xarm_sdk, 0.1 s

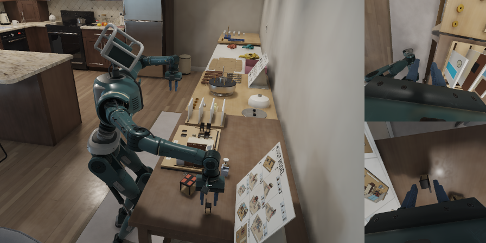R 466 -614 61, 0 1 -100, -99 15 0, 41. L 350 361 188, -1 1 -100, 95 -32 -1, 30. Base. Camera 300 -1437 855, 6 89 -46, 100 -6 1
right.set_servo_cartesian([466.5, -613.5, 61.1, -179.9, 0.4, -98.7])
right.set_gripper_position(318)
left.set_servo_cartesian([350.0, 361.3, 187.9, -179.5, -0.7, 71.2])
left.set_gripper_position(231)
base.move(0.0, 0.0, 0.0)

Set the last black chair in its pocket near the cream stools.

right.set_servo_cartesian([466.5, -613.5, 46.1, -179.8, 0.4, -98.6])
left.set_servo_cartesian([349.9, 361.1, 188.0, -179.5, -0.6, 71.2])
